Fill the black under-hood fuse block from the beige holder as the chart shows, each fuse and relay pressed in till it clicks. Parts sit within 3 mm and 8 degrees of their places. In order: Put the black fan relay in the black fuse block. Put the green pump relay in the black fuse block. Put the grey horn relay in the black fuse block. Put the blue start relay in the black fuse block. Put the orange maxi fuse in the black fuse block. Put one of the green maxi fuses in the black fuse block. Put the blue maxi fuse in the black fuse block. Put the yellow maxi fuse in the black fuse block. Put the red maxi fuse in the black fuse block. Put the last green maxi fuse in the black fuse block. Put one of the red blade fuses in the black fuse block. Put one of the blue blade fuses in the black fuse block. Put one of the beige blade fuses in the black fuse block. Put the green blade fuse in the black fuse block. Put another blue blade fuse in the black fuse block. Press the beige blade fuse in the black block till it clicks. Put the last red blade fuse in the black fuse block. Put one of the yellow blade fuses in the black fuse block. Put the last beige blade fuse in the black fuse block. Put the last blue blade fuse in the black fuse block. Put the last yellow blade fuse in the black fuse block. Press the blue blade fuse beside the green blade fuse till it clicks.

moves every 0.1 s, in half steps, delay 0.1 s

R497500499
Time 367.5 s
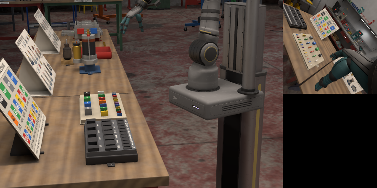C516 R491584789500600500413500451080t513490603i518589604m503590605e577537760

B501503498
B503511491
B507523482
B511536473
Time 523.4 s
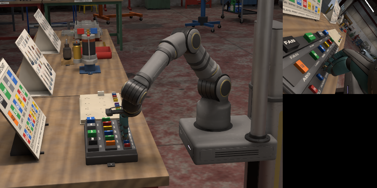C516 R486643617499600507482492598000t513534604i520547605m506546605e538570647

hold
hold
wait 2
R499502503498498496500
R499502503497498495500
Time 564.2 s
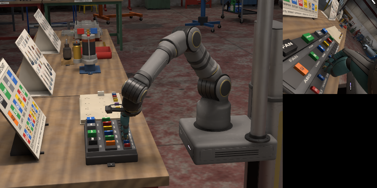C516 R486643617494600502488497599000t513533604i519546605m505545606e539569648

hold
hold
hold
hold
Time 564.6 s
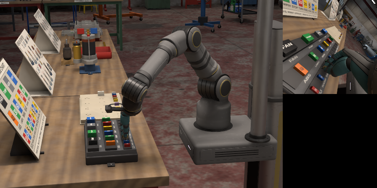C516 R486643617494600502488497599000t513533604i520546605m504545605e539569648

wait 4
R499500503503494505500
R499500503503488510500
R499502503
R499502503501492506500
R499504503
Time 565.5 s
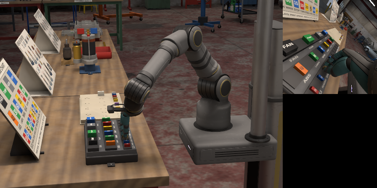C516 R486643617491600503484495599000t513533604i520546605m504545605e540568649

R499506503
hold
hold
hold
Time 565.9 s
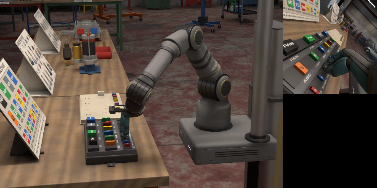C516 R486644617490599504483495598000t513533604i520546605m504545605e540568649

hold
Rt500514494
hold
hold
R500498500
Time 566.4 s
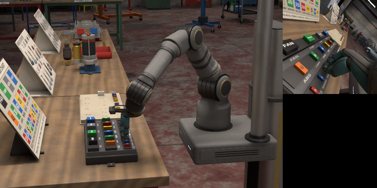C516 R486644617490599504483495598000t512532604i520545605m504545605e540568649

R500496500
hold
R500496500
hold
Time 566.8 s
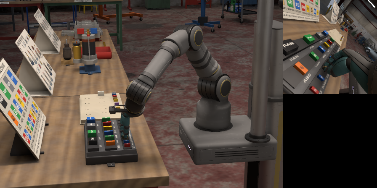C516 R486644617490599504483495598000t512532604i520545605m504545605e540568649

R501498502
R501500502
R501504502
hold
R499504503
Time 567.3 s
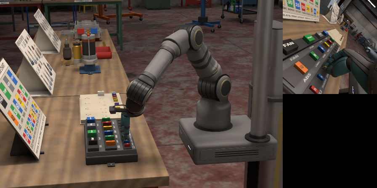C516 R486644617490599504483495598000t512532604i520545605m504545605e540568649

hold
hold
hold
hold
R498502501
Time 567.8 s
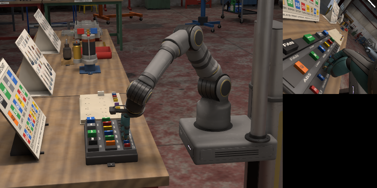C516 R486644617490599504483495598000t512532604i520545605m504545605e540568649

R498504501
R498506501
R499510503
R499512503
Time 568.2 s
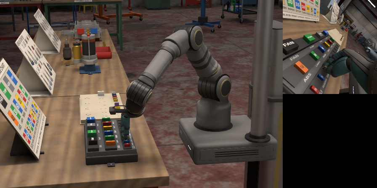C516 R486644617490599503483495598000t512532604i520545605m504544605e540568648

hold
R498512501
hold
hold
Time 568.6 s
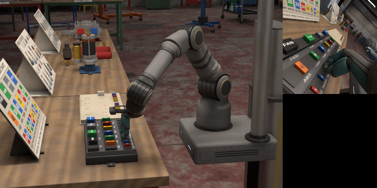C516 R486645617489599503483495598000t512532603i520545605m504544605e540568648

hold
R498504501
R498498501
hold
hold
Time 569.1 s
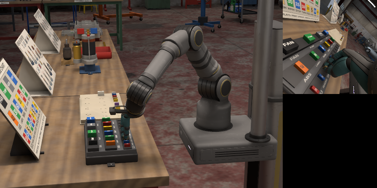C516 R486645617490599503483495598000t512532603i520545605m504544605e540568648

hold
Rt501511497i499494498m500494497
Rt500504499i500498499m500498499
Rt500499500i500501500m500501500
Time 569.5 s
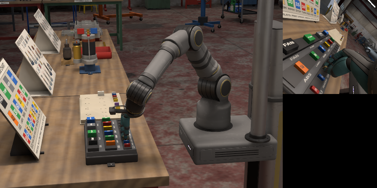C516 R486644617490599504483495598000t512532604i520545605m504544605e540568648

R499500503i500502500
Rt500499500i500502500m500502500
Rt500498500i500503500m500503500
Rt500496500i500504500m500504500
